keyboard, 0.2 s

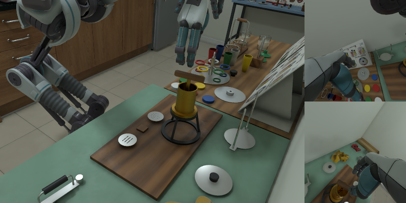R 119 263 645, 0 100 1, -40 1 -92, 41, tips 21 26 153, 34 87 154, 9 88 154. L 180 213 952, 0 100 0, -97 0 24, 119, tips 22 14 152, 30 -130 154, 6 -130 154. Camera 556, 3 55 84, 100 -6 0

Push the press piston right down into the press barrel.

R> a21 r25 s9 x1
